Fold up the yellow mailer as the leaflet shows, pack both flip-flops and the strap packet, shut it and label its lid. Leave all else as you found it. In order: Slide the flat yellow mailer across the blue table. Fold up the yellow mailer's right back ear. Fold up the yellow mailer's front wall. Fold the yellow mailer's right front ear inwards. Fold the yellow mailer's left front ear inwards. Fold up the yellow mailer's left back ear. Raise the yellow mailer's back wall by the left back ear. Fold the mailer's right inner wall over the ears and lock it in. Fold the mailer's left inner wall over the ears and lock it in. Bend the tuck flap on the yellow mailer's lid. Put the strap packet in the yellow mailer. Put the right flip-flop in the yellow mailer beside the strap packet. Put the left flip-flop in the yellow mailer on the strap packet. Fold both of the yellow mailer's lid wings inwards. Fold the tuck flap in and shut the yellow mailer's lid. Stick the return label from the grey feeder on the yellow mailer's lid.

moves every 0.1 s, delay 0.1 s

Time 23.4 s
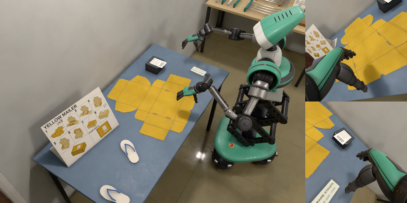C548 R573820671500600499407500537096t515488623i521606624m504606625r487607622l472604602e661809703 L559831552499600500593501463096t515512623i521394624m504394625r487393622l472396602e639833503

hold
R501495500e499502495 L500496500e500495499
R501487500e499502488 L501487500e501486496
R501479499500500501500e499498482 L501479500500500501500e503476495
R501477499e501494480 L501477499e504472495
R501481500e501494480 L501482499e504473495
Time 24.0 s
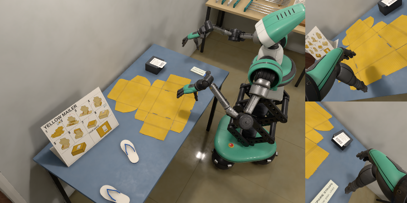C548 R573811671499600499407499537096t515488623i521606624m504606625r487607622l472604602e661808696 L559823552498600500593502463096t515512623i521394624m504394625r487393622l472396602e639824501

R499491500e500500481 L500490500e503481496
R499500501500500499500e499506485 L499499501500500499500e501491497
R499503501
hold
hold
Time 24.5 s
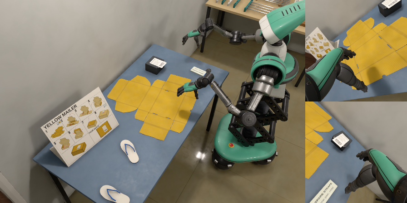C548 R573811671500600499407500537096t515488623i521606624m504606625r487607622l472604602e661809690 L559822552499600500593501463096t515512623i521394624m504394625r487393622l472396602e640819500

hold
B500501500
B501507500
B502516500
B503527501
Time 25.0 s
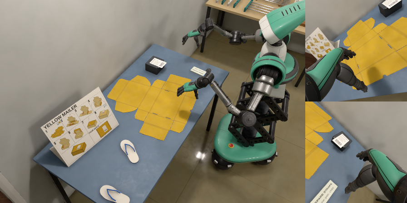C548 R572811669499600499407500537096t515488623i521606624m504606625r487607622l472604602e660809688 L558821550499600500593501463096t515512623i521394624m504394625r487393622l472396602e638819497

B504536501
B505544501
B505550501
B506555501
R500499499 B506559501
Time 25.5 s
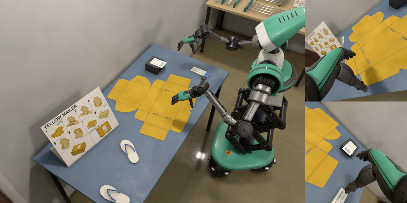C548 R560811647500600499407500537096t515488623i521606624m504606625r487607622l472604602e648809667 L547822528499600500593501463096t515512623i521394624m504394625r487393622l472396602e628819476

B507562501
B507563501
B507562501
B506559501
B506555501
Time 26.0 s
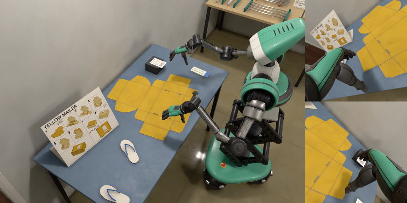C548 R544811616500600500407500537096t515488623i521606624m504606625r487607622l472604602e632809637 L531822497499600500593501463096t515512623i521394624m504394625r487393622l472396602e613819447

B506549501
B505543501
B504535501
B503526501
B501516501
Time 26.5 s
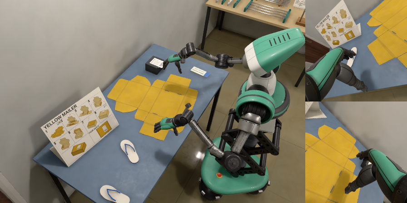C548 R534811597500600500407500536096t515488623i521606624m504606625r487607622l472604602e622809618 L521822478499600500593501464096t515512623i521394624m504394625r487393622l472396602e603819428

hold
hold
hold
hold
hold
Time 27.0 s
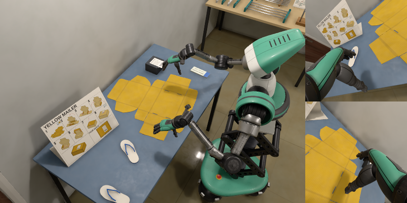C548 R534811596500600499407500536096t515488623i521606624m504606625r487607622l472604602e621809617 L521822477499600500593501464096t515512623i521394624m504394625r487393622l472396602e603819426

hold
hold
hold
hold
hold
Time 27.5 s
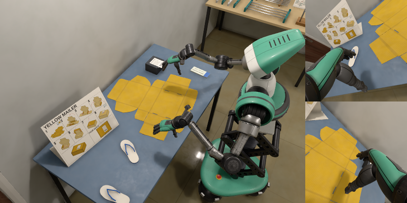C548 R533811596500600499407500536096t515488623i521606624m504606625r487607622l472604602e621809617 L521822477499600500593501464096t515512623i521394624m504394625r487393622l472396602e603819426

hold
R496513513501495502500t500505501i500495501m500494500r500495500l500496502 L489506517501504501500t500495501i500505501m500506500r500506500l500504502
R492526526502490504500t500511501i500489501m500489500r500489500l500492504 L478513535502508502500t500489501i500511501m500511500r500511500l500508504
R491534534502488504500t500511501i500488501m500488500r500488500l500493504 L472517544503509503500t500493502i500504501m500503500r500507500l500504502
R491534533503488504500t500512500i500488500m500488500r500488500l500495502 L472517544503510503500t500484502i500507501m500505500r500506500l500504502
R491533531503487505500t500512500i500489500m500488500r500488500l501494503 L473517543503510503500t500497500i500503500m500504500r500503500l500498499
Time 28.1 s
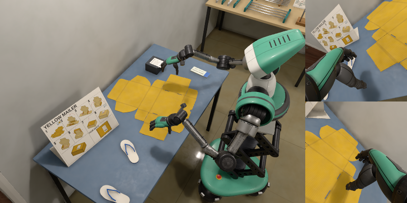C548 R529823608494600502402494521076t515501624i521591626m504593625r488593622l472596606e630814622 L510828493497600504588505453084t515501626i521403626m504401625r488403622l472402605e594820434

R492532530503486506500t500512500i500489500m500488500r500488500l501492503 L473517542504511503500t500493500i500504500m500503500l500502501
R493533529503485506500t500512500i500489500m500488500r500488500l500488502 L473518542504511504500t500507498i500498499m500501500l501500500
R493532528503485506500t500511500i500489500m500488500r500488500l500486501 L474519543504512504500t500500499i500501500m500502500l500502501
R493530526503485506500t500509500i500495500m500495500r500495500l500489500 L474520543504513504500t500489500i500507500m500505500l500502501
R494529523503485506500t500502500i500495500m500495500r500495500l500496500 L474521542505514505500t500501500i500501500m500501500
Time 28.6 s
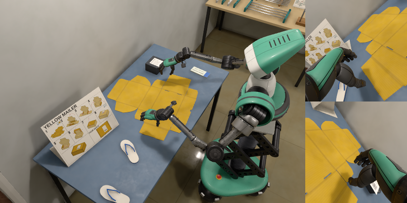C548 R525838622484599505401484496043t515518624i521575626m504575625r488575622l473580609e638817626 L497837512494599510577511438077t515498625i521406626m504406625r488405622l472403606e583821450

R494528519503485506500t500502500l500496500 L474522540505515505500i500498500m500499500
R495526517503486506500m500499500 L475522539505516505500t500508499
R497524515503485506500t500509498i500495499m500497499 L478522535505517505500
R498522513504485506500t500501500i500499500m500499500 L481523531506517505500
R498520511504485506500t500499500i500501500 L484522525506517505500
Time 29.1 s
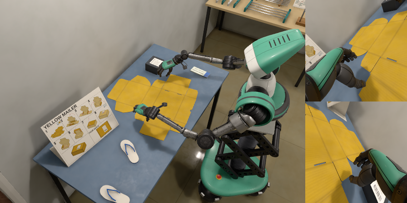C548 R522854632471596504409474466031t515525624i521570625m504571625r488572622l472574609e639818626 L482850533490597522553524419079t515501624i521406626m504406625r488405622l472405607e574817469

R498518508504485506500t500497501m500501500 L488520520506517506500
R499515505503487505500 L493516513505515505500
R500512503503489504500 L496513506504512504500
R501509501502490503500 L499509503503510503500
R501505500501494502500 L501505503
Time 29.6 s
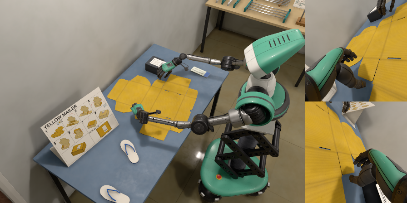C548 R521861635463593502422470446035t515521625i521572625m504572625r488572622l472574609e635817624 L478858539490594532530534411080t515501624i521406626m504406625r488405622l472405607e566802485

hold
R500499500
hold
hold
R500500500 L500501499
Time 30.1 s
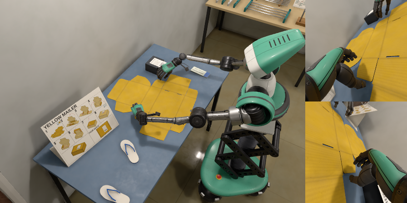C548 R521862635462592501423469444035t515522625i521572625m504572625r488572622l472574609e635817623 L478858539490594532528534410080t515501624i521406626m504406625r488405622l472405607e566800486

R500503500 L498504498499497503500
R500506500 L498506497499494505500
R501508500501500501500 L500510496498492507500
R501508501 L499509497498492508500
R504507500 L503507496499494506500
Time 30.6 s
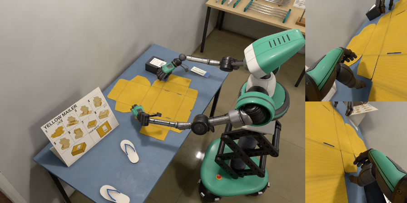C548 R521865635461592502423469444035t515522624i521572625m504572625r488572622l472574609e634818622 L477862538478594528534534412079t515501624i521406626m504406625r488405622l472405607e572814479

R509504497 L508503496
R513504495 L513503495
R515503494 L515503494
R517503493t503496500 L517502493t502503500
R518502492 L517502492t503504500
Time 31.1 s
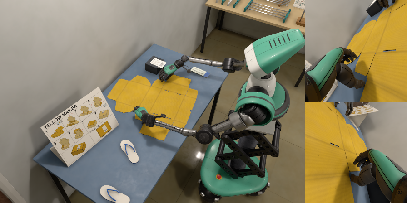C548 R526865633461592503423469444032t513525624i521572625m504572625r488572622l472574609e642822625 L482862536475593527535535413077t513498624i521406626m504406625r488405622l472405607e579823471

R519502492t504495501 L519502492
R520502492t504495501e525505508 L520502492t503504500
R522502491t504494501 L521502491t504504500
R522503491 L521503491t504504500
R522503491t504494501 L520503491t504504500
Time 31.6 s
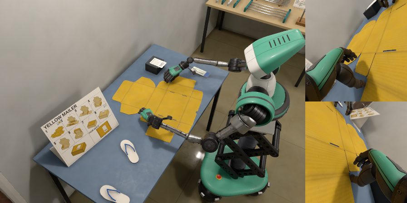C548 R536865629461592503423469444034t514523624i521572625m504572625r488572622l472574609e655825628 L493862532475593527535535413078t514500625i521406626m504406625r488405622l472405607e587829461

R520503492 L519503491
R519503492 L518503492t504505499
R518503493 L517503493
R517504494t504494501 L516503493
R515504494 L514503493500499499500
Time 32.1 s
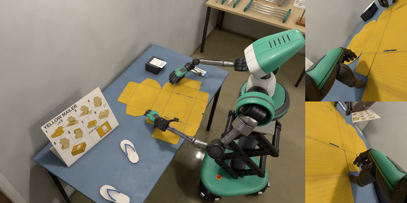C548 R546865626461592503423469444034t515522624i521572625m504572625r488572622l472574609e665825630 L503862529475593527534535413079t515500624i521406626m504406625r488405622l472405607e594832454

R510497496t504494502 L508496496
R502487499 L500484500
R495483502497498501500t503496501 L499479505498505499500t500501500
R493487503492496504500t499502499 L508483510495511498500t498497500
R495495503489494505500t497504499 L516490512493516498500t497497501
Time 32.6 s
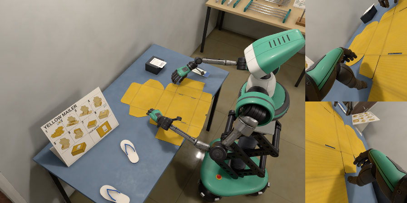C548 R547860625460592499425467443040t519517626i521572625m504572625r488572622l472574609e666825631 L506856529477594526531532411083t518504624i521406626m504406625r488405622l472405607e592830453

R497498503488493506500t497504499 L519495513492517497500
R498500502487493506500 L519498513492517497500t499499500
R499500502487493506500 L520499514492518497500
R500501502487493506500 L521500514492518497500
R500501502487493507500 L522500515492518497500
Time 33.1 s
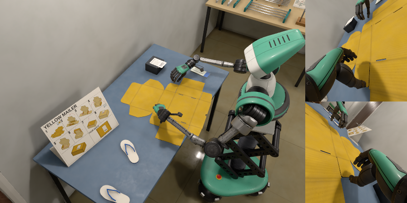C548 R546859625452584473436446445036t515521625i521572625m504572625r488572622l472574609e660828626 L516855536489598517503517401080t515501624i521406626m504406625r488405622l472405607e585826457

R500502502487492507500 L523500515492517497500
R500502502487492506500 L524500516492517497500
R500502501491495504500 L527501519492517497500
R500501500496498502500 L530501523492516497500
R501500500 L530503526494512498500
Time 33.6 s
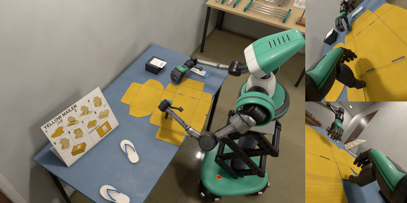C548 R546860625449571452449429451036t515521625i521572625m504572625r488572622l472574609e651828623 L530856545498600504472503404080t515501624i521406626m504406625r488405622l472405607e580823466

L526508528497506499500
L521513527
L517517524
L511514516
L505507507
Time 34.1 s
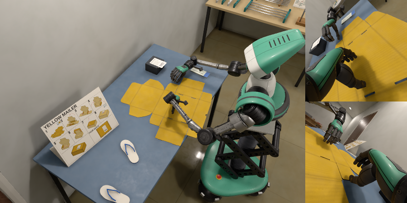C548 R546859625449571451449429451036t515521625i521572625m504572625r488572622l472574609e651828623 L541862558500600499464499407080t515501624i521406626m504406625r488405622l472405607e581826474

hold
hold
L500498499
L501491500
L502486500
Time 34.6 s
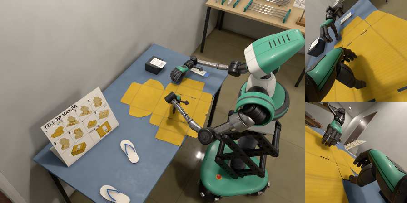C548 R546860625449571451449429451036t515521625i521572625m504572625r488572622l472574609e651828623 L542860559499600500464499407080t515501624i521406626m504406625r488405622l472405607e581826474

L502496500
L501512500
L500518500500500499500
L500516500
L500515500
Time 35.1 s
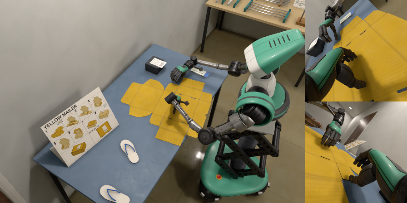C548 R546860625449571451449429451036t515521625i521572625m504572625r488572622l472574609e651828623 L542865559500600500465500406080t515501624i521406626m504406625r488405622l472405607e582827474

L500514500
L500511499
L500511498499500500500i500499499m499498501
hold
Lm499497501
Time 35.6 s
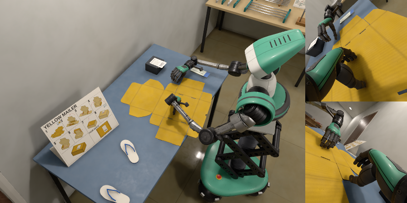C548 R546859625448571451449429451036t515521625i521572625m504572625r488572622l472574609e651828623 L542866560499600501464501407080t515502624i521406625m505408624r488405622l472405607e583827474

L500511498t500498500
R499504500 Lt500498501m499496502
R499508500
R499510501 Lm499495502
R498509501500499500500
R497506498 Lt500498500
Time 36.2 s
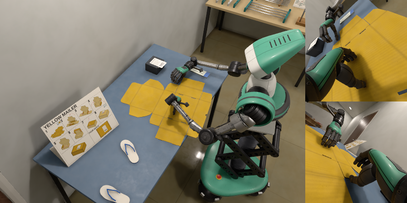C548 R546862625448571451449429451036t515521625i521572625m504572625r488572622l472574609e650828622 L542866560499600501464501407080t515501625i521406625m504408625r488405622l472405607e583827474

R496503495 Lm498494501
R496503493 Lt500498500
R496503493t500499500 Lm498493501
hold
R496503495t501501500 Lt500497500
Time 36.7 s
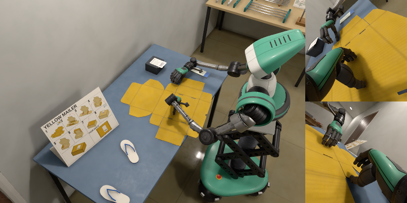C548 R546863623449571452449429450036t513520624i521572625m504572625r488572622l472574609e650829622 L543866560499600501464501407080t515502624i521406625m504408625r488405622l472405607e583827474

R496498496 Lm499492501
R497492496t502503500
R496485495t503505500 Lt501497501m499491501
R496480494499499500500t504508500
R495477490499498500500t505510500e503496505
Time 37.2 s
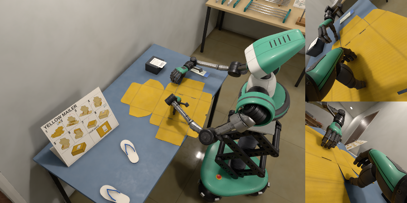C548 R545857622449571451449430450042t512515625i521572625m504572625r488572622l472574609e651829623 L542866560499600501464501407080t515501624i521406625m504407625r488405622l472405607e583827474

R493476486499497500500t506511499 Lm498491501
R491476481499497500500t506513499
R489479476498497500500t507513499 Lt500497500m498490501
R487485471498497500500t506512499
R485489470499497501500t504505499
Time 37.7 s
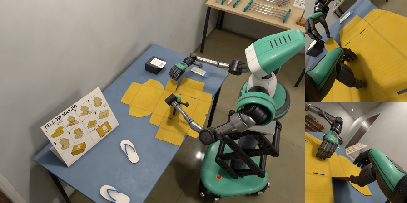C548 R542845614452571449451430448030t516527624i521572625m504572625r488572622l472574609e651827624 L542866559499600501464501407080t515501624i521406625m504406625r488405622l472405607e583827474

R486496471499497501500t503500500
R487502471499497500500t501497500 Lt501498501
R488510473499497500500t500496501
R488514474t499495501 Lm499491501
R488517475t499495501
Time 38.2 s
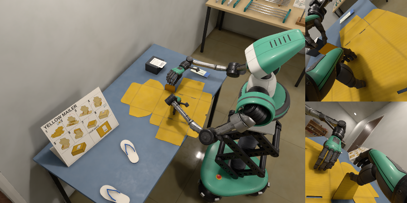C548 R536846597454570446455429446031t518526624i521572625m504572625r488572622l472574609e646829618 L542866559499600501464501407080t515500625i521406625m504404625r488405622l472405607e583827474

R489520477t498496500
R490522480t498496500 Lt500498500
R492522484 Lm499493501
R494514491t498498500e496501496
Lm499494501
